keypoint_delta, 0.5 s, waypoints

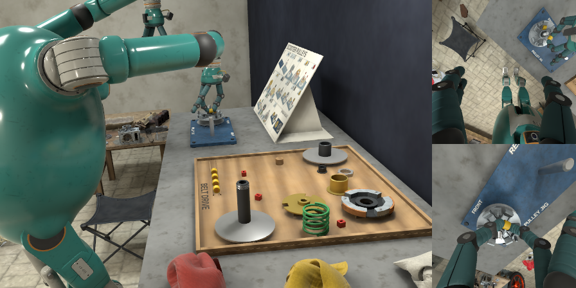R -37 360 1383, -6 100 -2, -71 -6 -70, 50, tips 0 -8 144, 12 102 130, -12 16 146. L -222 157 1468, 0 100 0, 66 0 -75, 126, tips 0 75 145, 12 -74 147, -12 -74 147. Base. Camera 441, -2 34 94, 100 7 0

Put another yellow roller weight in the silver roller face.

R501506500488499490509500511t500505498i500502498m500493498 L500500500 B500500500
